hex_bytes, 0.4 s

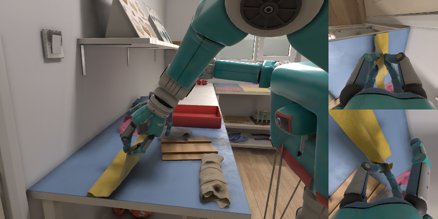R -51 235 737, -57 82 10, -11 -19 98, 0, tips 0 -5 119, 75 0 122, 0 8 121, -76 0 122. L -87 238 534, -55 83 10, -70 -40 -59, 0, tips 0 7 121, 5 0 120, 0 -6 121, -8 0 121. Base. Camera 371, 0 24 97, 100 0 0

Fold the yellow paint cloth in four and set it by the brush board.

5BE72D85F9164FF801FEF8008008008008008008008008008008008009B164986DA19A2480AFFF800800800800800800800800800800800800800800800
